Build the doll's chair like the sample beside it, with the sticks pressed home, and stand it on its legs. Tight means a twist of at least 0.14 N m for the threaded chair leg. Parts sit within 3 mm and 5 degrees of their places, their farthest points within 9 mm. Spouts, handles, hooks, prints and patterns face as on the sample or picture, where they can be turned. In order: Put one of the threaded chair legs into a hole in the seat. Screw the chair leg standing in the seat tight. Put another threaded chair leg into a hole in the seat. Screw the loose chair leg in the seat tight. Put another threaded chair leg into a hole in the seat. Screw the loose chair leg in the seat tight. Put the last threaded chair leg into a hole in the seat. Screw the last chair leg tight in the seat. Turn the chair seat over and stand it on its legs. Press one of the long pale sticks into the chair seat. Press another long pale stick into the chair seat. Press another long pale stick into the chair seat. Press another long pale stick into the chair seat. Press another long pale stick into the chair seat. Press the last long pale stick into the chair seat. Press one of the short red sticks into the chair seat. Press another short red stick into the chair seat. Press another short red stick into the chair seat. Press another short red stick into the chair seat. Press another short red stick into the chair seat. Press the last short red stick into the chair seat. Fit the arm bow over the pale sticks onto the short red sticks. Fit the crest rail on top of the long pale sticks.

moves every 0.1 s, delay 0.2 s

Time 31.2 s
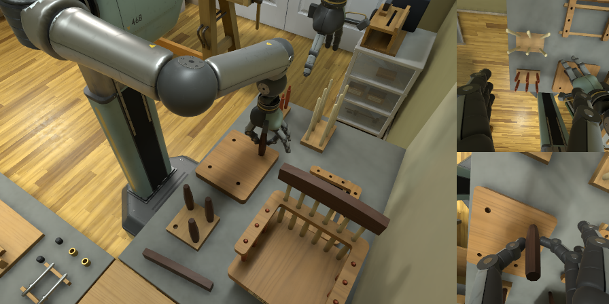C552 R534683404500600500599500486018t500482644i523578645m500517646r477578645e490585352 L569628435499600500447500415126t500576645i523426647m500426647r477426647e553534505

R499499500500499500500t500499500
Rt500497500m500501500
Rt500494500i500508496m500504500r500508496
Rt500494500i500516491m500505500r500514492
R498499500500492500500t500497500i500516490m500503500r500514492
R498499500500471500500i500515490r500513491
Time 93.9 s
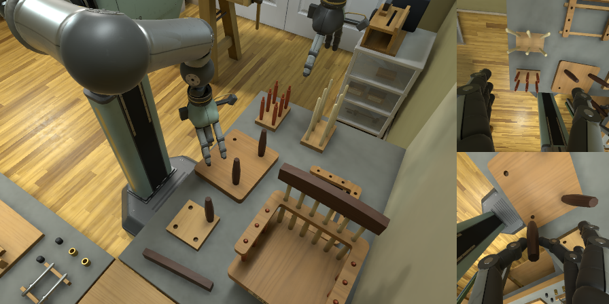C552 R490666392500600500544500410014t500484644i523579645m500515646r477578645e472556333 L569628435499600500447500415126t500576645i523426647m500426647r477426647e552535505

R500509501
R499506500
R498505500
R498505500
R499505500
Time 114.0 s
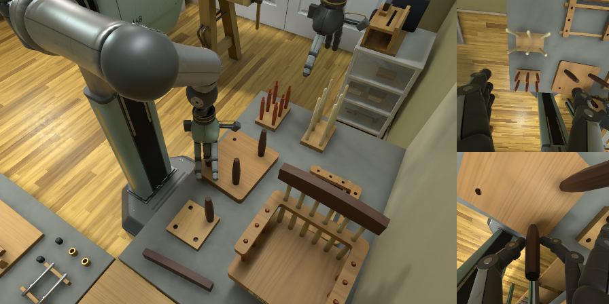C552 R492683393500600500503500400021t500480645i523603629m500519647r477600631e479563338 L569628436499600500447500415126t500576645i523426647m500426647r477426647e552534505

R499499500500503500500i500494505m500456470r500494505
R499499500500520500500i500494505m500456470r500496503
R498499500500540500500i500494505r500497502
R498500500500549500500i500493505r500497502
R498500500500551500500e496509494
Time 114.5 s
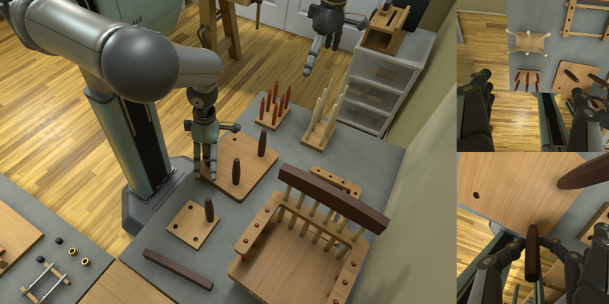C552 R492683393500600500490500400017t500481644i523595635m500516645r477592638e478564337 L569628436499600500447500415126t500576645i523426647m500426647r477426647e552534505

R498500500500552500500t500530484r500497502
R498501501500553500500i500497502
R498501501501551500500e497508496
R498501501501551500500
R498502501500552500500
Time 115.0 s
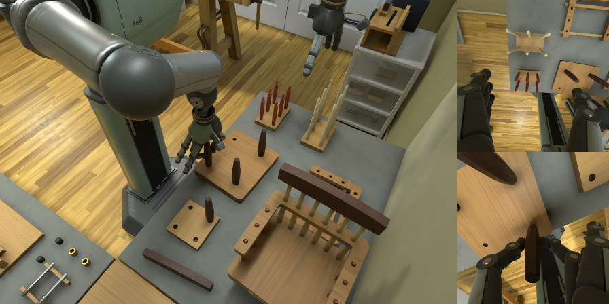C552 R491683393500600500413500451017t500482644i523588640m500516645r477588640e477570335 L569628436499600500447500415126t500576645i523426647m500426647r477426647e552534505

R498502501500552500500
R498502501501552500500e497510497
R498502501501552500500
R499502501500552500500
R499502502500551501500
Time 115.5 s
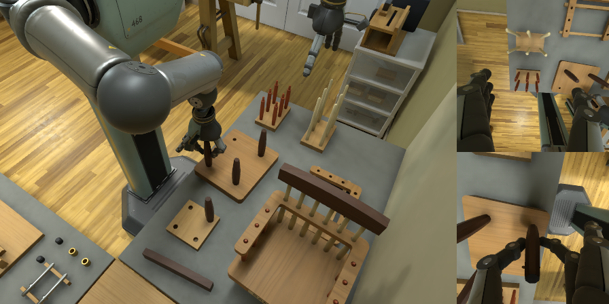C552 R491683393500600500411500545017t500482644i523587641m500516645r477588641e475574333 L569628436499600500447500415126t500576645i523426647m500426647r477426647e552534505

R499502502501552500500e498508497
R499502501501552500500
R499502501500552500500
R499502501500552500500
R499502501501552500500e496509497
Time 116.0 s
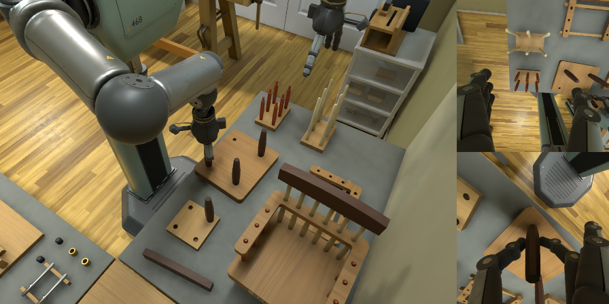C552 R491683393500600500488500599017t500482644i523587641m500516645r477588641e474578331 L569628435499600500447500415126t500576645i523426647m500426647r477426647e552534505

R500502501501552500500
R500502501500552500500
R500502501500552500500e503497502
R500502501501552500500e503492503
R500502500501549500500t500525488m500462478
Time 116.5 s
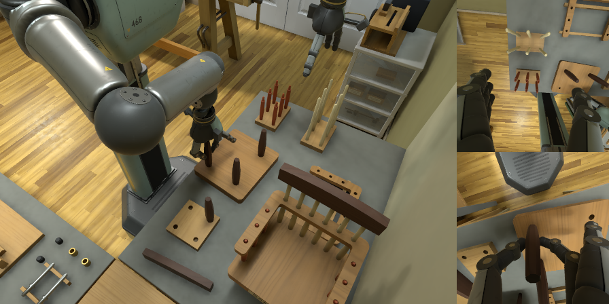C552 R492684393500600500576500565017t500482644i523587641m500516645r477588641e472583330 L569628435499600500447500415126t500576645i523426647m500426647r477426647e552534505

R500501500500532500500t500510496m500484494
R499500501500512500500t500499500m500499500
Rm500501500
hold
Rt500500499
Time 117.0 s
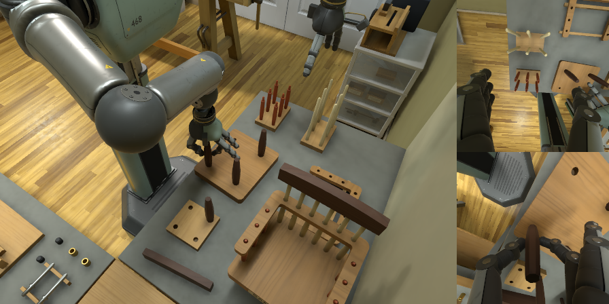C552 R492684393500600500600500503018t500481644i523587641m500517646r477588641e472582330 L569628435499600500447500415126t500576645i523426647m500426647r477426647e552534505

R499500500t500498500m500501500
Rt500497500m500503500
R499500500500497500500t500497500
R499500501500480500500t500498500i500502499r500502499
R499499501500460500500i500508494m500502500r500508494e503492502
R499499500500451499500t500499501i500507495m500502500
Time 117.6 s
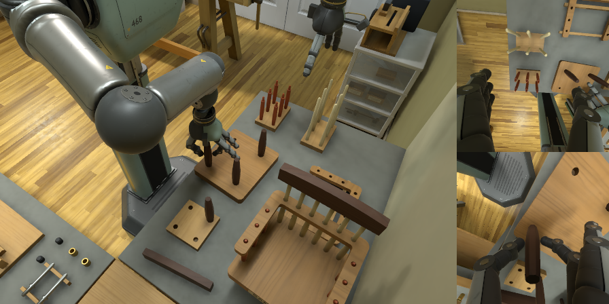C552 R492684393500600500600500503025t500477644i523587641m500520646r477588641e472582330 L569628436499600500447500415126t500576645i523426647m500426647r477426647e552534505

R499499500500448499500t500499501i500511491r500507495
R499499500499449500500t500499501i500511491r500509493
R499499500499448500500r500507494e505491504
R499499501500448500500
R498499501500449500500i500506495m500501500
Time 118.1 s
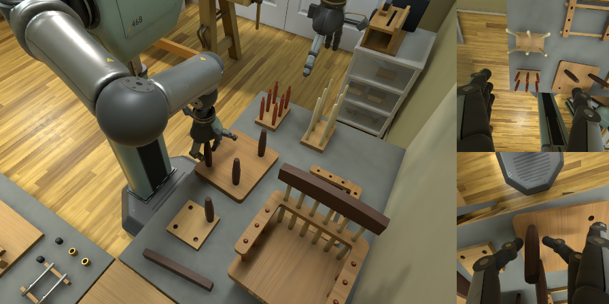C552 R492684393500600500561500579030t500475645i523595636m500523646r477598633e474579331 L569628435499600500447500415126t500576645i523426647m500426647r477426647e552534505

R498499500500448499500i500503498r500504497e503491504
R498499500500448499500i500504496
R498499499500448500500r500502498
R499499500500448500500r500501499
R499499500500448499500e503489504
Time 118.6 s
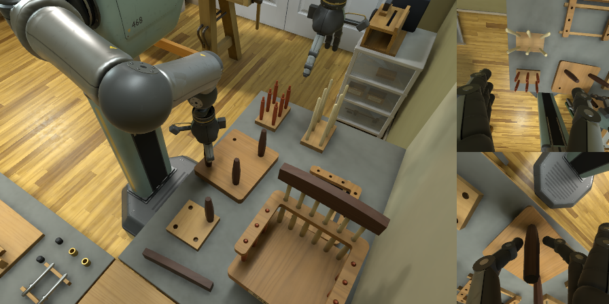C552 R491684393500600500467500595031t500475645i523600631m500524646r477602630e476574333 L569628436499600500447500415126t500576645i523426647m500426647r477426647e552535505

R499499500499449499500
R499499500499448500500
R499499500500448500500
R499499499500448500500
R498499499500448500500e503489505
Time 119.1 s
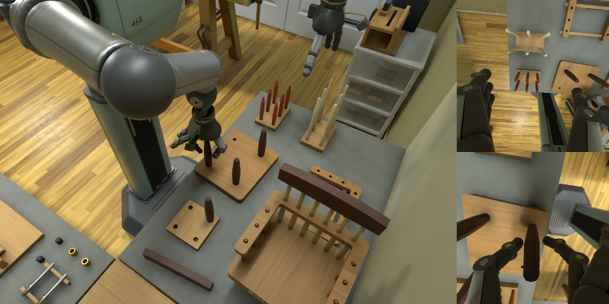C552 R491683393500600500403500526031t500475645i523602629m500524646r477603629e477569335 L569628436499600500447500415126t500576645i523426647m500426647r477426647e552534505

R499499500500449499500
R499499500500449499500
R499499500500449500500e500498501
R499499500499448500500e499504498
R499499500500448499500
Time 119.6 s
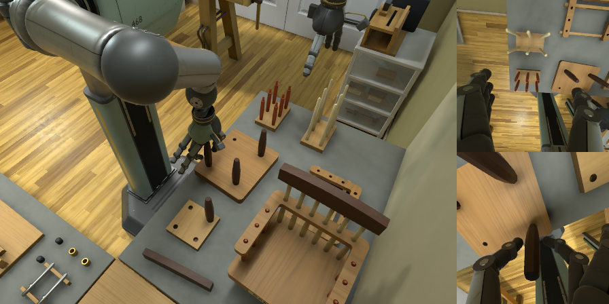C552 R491683393500600500425500434032t500475645i523602629m500524646r477603629e479564338 L569628436499600500447500415126t500576645i523426647m500426647r477426647e552534505

R499499500500450500500t500501500
R499500500500469500500t500505500m500496500
R499501500500488500500t500508500m500493500
Rm500490500
Rt500505500m500496500
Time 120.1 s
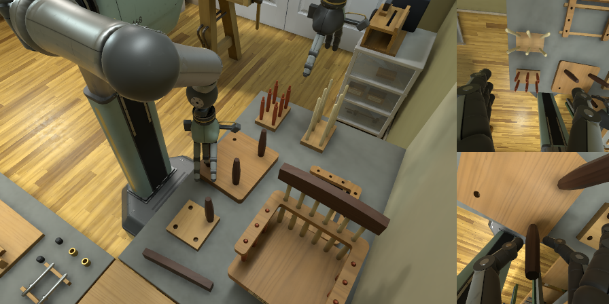C552 R491683393500600500499500400031t500475645i523602629m500524646r477603629e479564338 L569628435499600500447500415126t500576645i523426647m500426647r477426647e552534505

R499499500t500505498m500494498
Rt500517492i500497503m500476488r500496504
R499500500500503500500t500529485i500495505m500460476r500494505
R499500500500520500500t500532482i500494505m500455470r500494505
R499499500500540500500t500532482i500494505r500494505e497505495
R498500500500549500500i500494505r500494505
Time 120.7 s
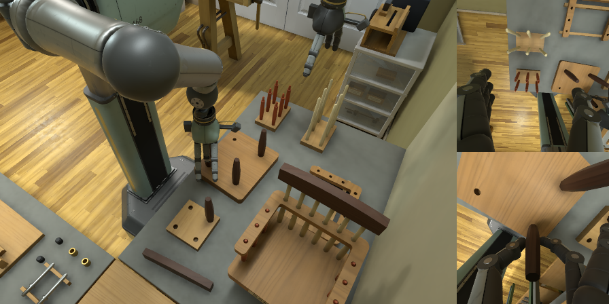C552 R491683393499600500501500400018t500482644i523601631m500517646r477600632e479564338 L569628436499600500447500415126t500576645i523426647m500426647r477426647e552534505

R498500500500551500500i500493505r500493505
R498500500500552500500i500493505e496510494
R498501500500552500500
R498501500500552500500i500495503r500496503e498508497
R498501500500552500500
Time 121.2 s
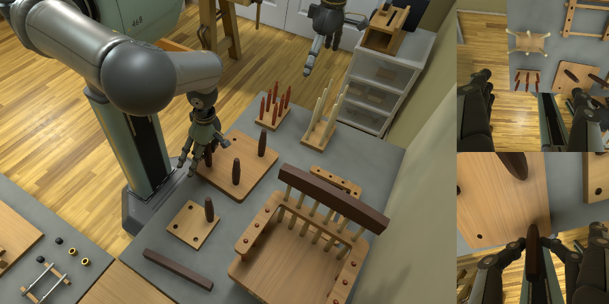C552 R492684393500600500431500428017t500482644i523592638m500517646r477591639e477568336 L569628436499600500447500415126t500576645i523426647m500426647r477426647e552534505

R498501501501551500500
R498501501501551500500i500497501r500501499
R498501501500552500500e498509498
R498502501500552500500i500497502
R498501502500552500500t500531483i500495502
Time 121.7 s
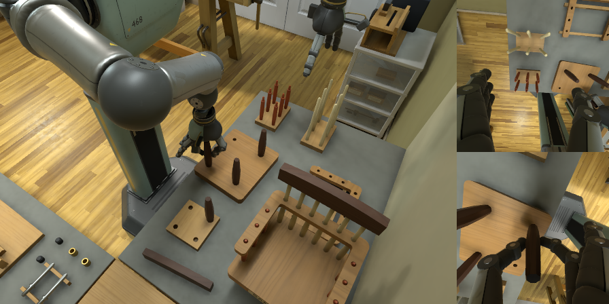C552 R492684393500600500404500527017t500482644i523585642m500517645r477587642e475573333 L569628435499600500447500415126t500576645i523426647m500426647r477426647e552534505

R498501502501552500500e498509497
R498502502501551500500i500498501
R499502501500552500500i500498501
R499501501500552500500e498509498
R499501501501551500500
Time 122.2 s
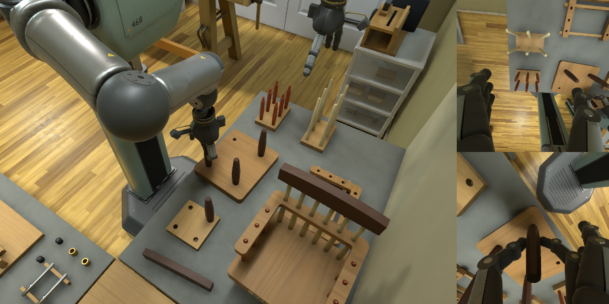C552 R491684393500600500469500595017t500482644i523579645m500517645r477585643e474578332 L569628435499600500447500415126t500576645i523426647m500426647r477426647e552534505

R500501501501551500500
R500502501500552500500e499508499
R500502501500552500500
R500501501500552500500
R500501500501553500500e499501501
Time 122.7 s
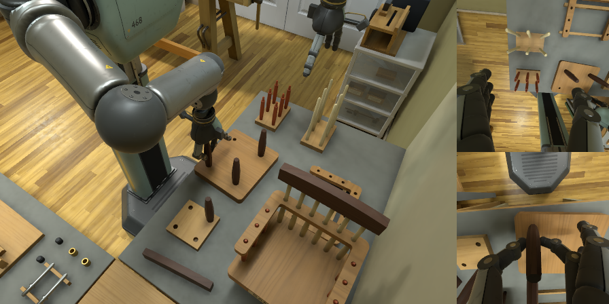C552 R491684393500600500562500579017t500482644i523578645m500517645r477585643e473582330 L569628435499600500447500415126t500576645i523426647m500426647r477426647e552534505

R500502500501549500500t500526487m500462478r500504498e502492502
R500501500500532500500t500510496m500484494r500501499
R500500500t500499500m500500501r500499500
hold
R500500500m500501500
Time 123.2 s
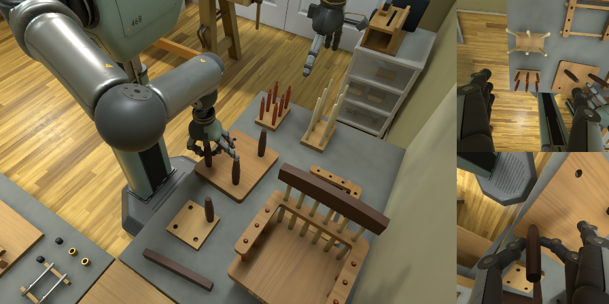C552 R491684393500600500600500508017t500482644i523578645m500517646r477586642e473582330 L569628435499600500447500415126t500576645i523426647m500426647r477426647e552534505

Rt500500499r500501500
Rt500498500i500505498m500502499r500504498
Rt500496500m500504500
hold
R499500500500498500500i500501499m500502500
